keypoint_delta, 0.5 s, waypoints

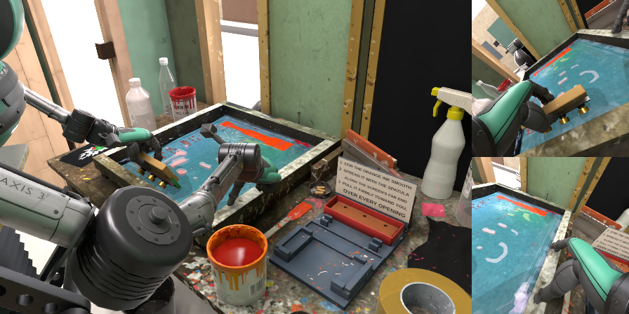R -5 512 713, -26 92 28, 70 -2 72, 96, tips 15 -12 123, 23 106 124, 6 107 125, -10 40 66, -22 39 60. L -262 506 847, 19 97 14, -67 23 -71, 13, tips 15 -33 123, 24 -61 125, 6 -61 124, -10 -43 56, -22 -42 51. Base. Camera 597, -3 51 86, 100 7 0

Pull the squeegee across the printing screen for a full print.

R502509501494496494494504494t500500500i500500500m496499501r500500500l500500500 L551455544503499503486506485t508453470i495527487m498525486r500501500l501500500 B500500500
